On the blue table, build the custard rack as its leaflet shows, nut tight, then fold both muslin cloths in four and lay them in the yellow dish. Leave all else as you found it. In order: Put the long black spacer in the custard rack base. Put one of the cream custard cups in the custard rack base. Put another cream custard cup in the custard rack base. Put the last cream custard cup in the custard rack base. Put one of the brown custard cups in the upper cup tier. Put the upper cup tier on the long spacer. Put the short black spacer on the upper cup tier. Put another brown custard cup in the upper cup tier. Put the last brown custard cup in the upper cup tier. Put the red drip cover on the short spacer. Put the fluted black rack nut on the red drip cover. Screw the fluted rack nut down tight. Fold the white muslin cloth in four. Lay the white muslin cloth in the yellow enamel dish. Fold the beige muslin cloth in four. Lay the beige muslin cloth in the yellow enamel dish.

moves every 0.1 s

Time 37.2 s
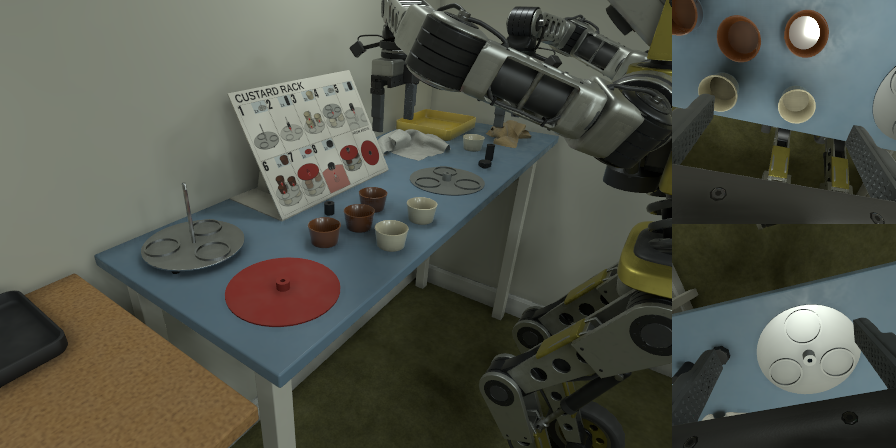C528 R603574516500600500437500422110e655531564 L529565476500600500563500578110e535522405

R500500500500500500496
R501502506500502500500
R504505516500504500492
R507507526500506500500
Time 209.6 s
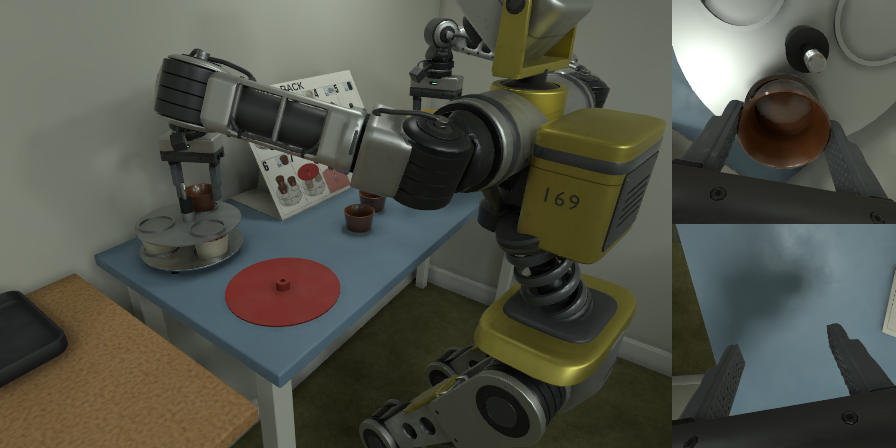C528 R558579513500600500414500551070e627543521 L429598459500600500401500516066e454532392

hold
L499500500500499500500
hold
hold
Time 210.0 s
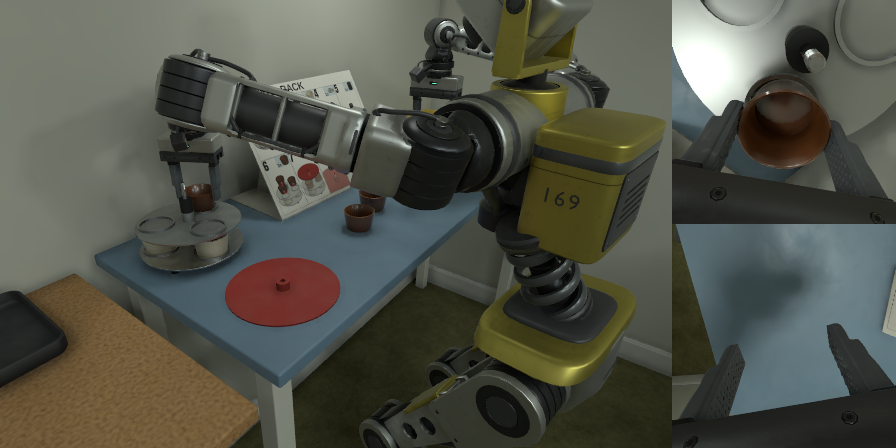C528 R558580513500600500414500551070e627543521 L429598459500600500401500514066e454532392

L500501500
hold
hold
L500502500
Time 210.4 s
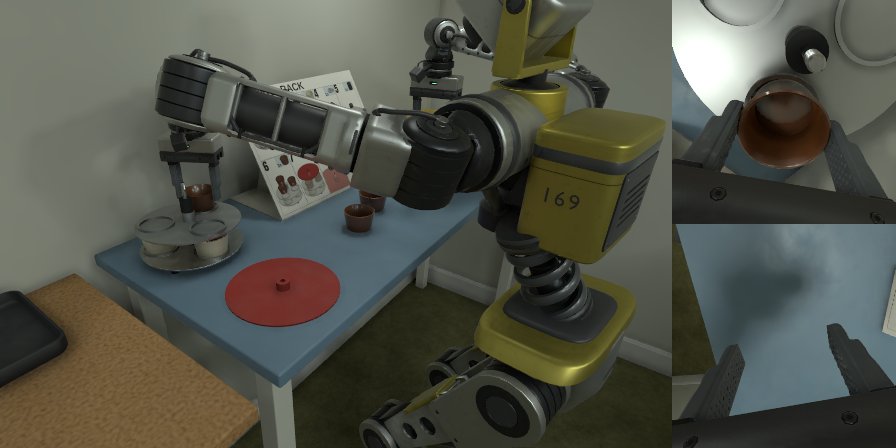C528 R558580513500600500414500551070e627543521 L429598459500600500401500514066e454532392

hold
hold
hold
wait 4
L500502500500500500510
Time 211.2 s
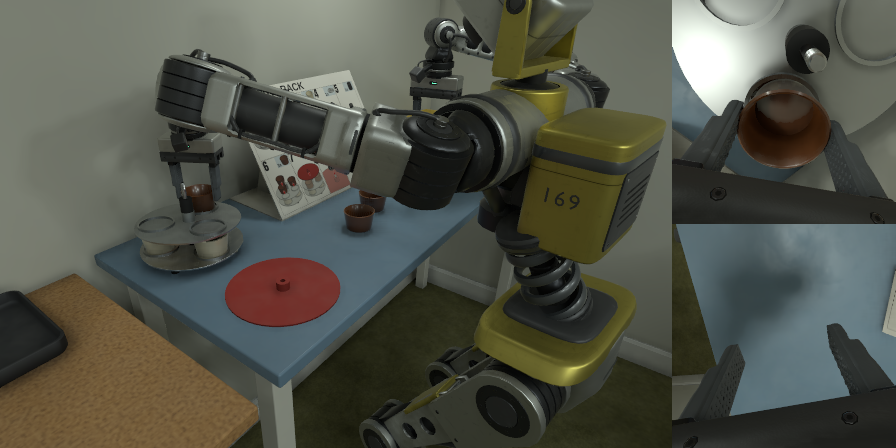C528 R558580513500600500414500551070e627543521 L429598459500600500401500514066e454532392

L500502500500500500509
hold
hold
L501500500500500500511
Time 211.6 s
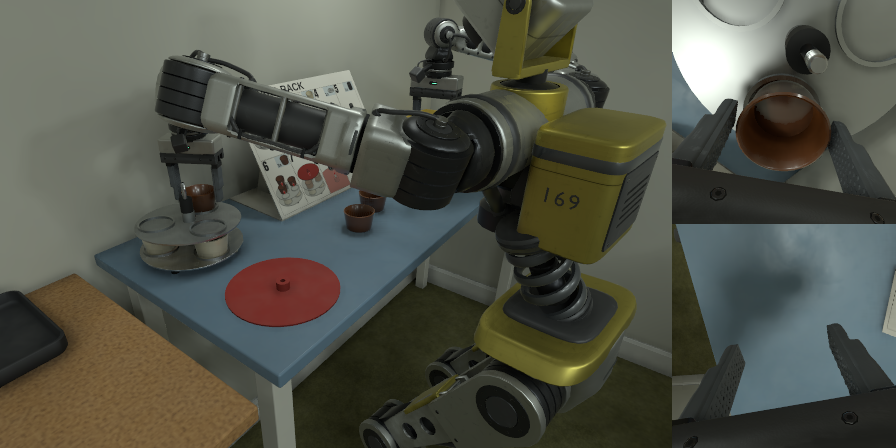C528 R558580513500600500414500551070e627543521 L429598459500600500401500514075e454533392

hold
hold
hold
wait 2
L500489501
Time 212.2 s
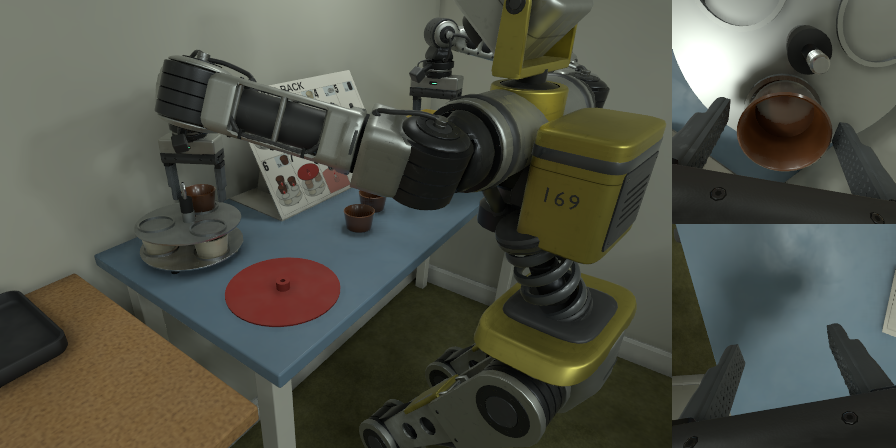C528 R558579513500600500414500551070e627543521 L429598459500600499401500514086e454533392

L500478502
L501469503
L503465502500501500500e505483501
L511467500500504500500e505481496
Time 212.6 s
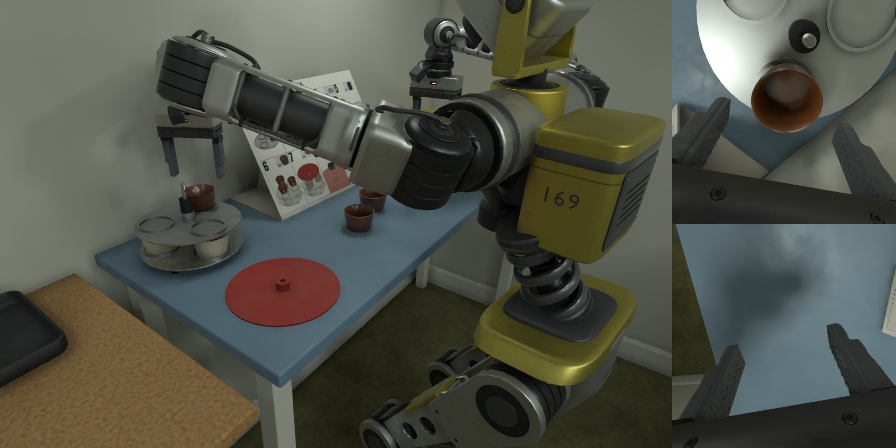C528 R558579513500600500414500551070e627543521 L429586460500600500401500515086e456527392

L520473497500508500500
L529484494500512500500
L535492493500514500500
L538496493500515500500
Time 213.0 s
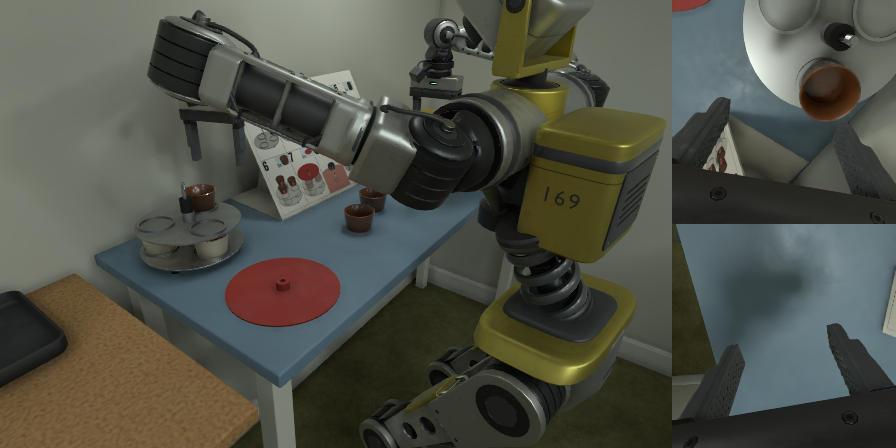C528 R558580513500600500414500551070e627543521 L444578457500600500406500534086e456522387

L538498493500515500500
L538500496500515500500
L539502499500514499503
L539504503500514499500
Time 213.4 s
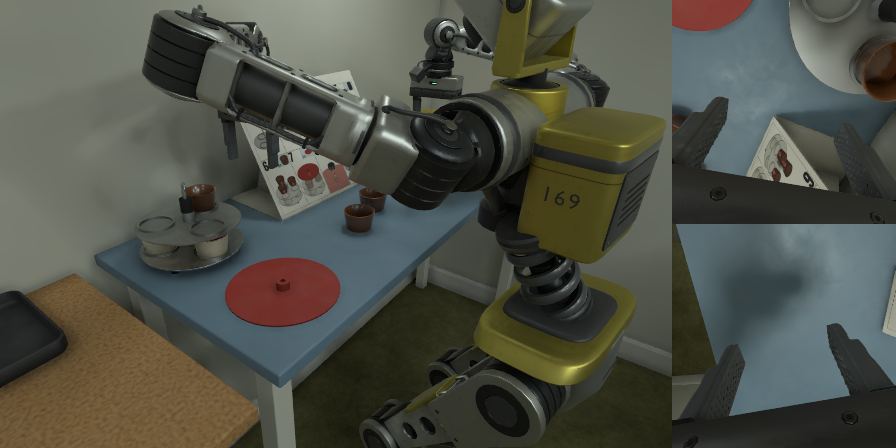C528 R558580513500600500414500551070e627543521 L461578455500600500416499554089e456520383

L538506506500514500500e503496509
L538508508500514500500e505494513
L538508508500513499503
L538507508500513499500
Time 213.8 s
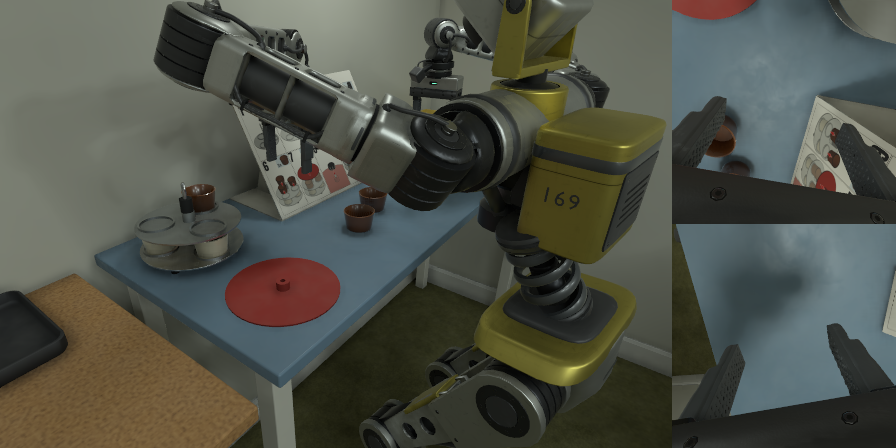C528 R558580513500600500414500551070e627543521 L478581459500600500429499570092e458518388

L537508508500514500500
L537508509500514500500
L538508508500513500503
L538507508500513499500
